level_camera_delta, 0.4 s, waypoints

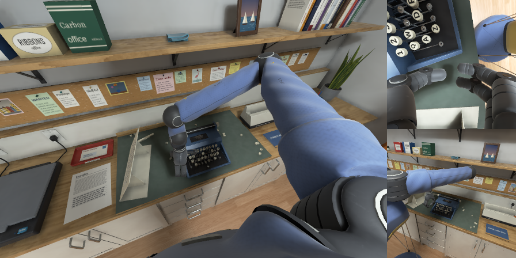R -66 697 385, 0 100 0, 2 0 -100, 19, tips 0 -21 159, 15 20 160, -15 20 160. Base. Head -20 45. Camera 798, 0 71 70, 100 0 0

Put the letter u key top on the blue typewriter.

R461503526500593500501t500500500i500500501m500500500 B500500500 E500500
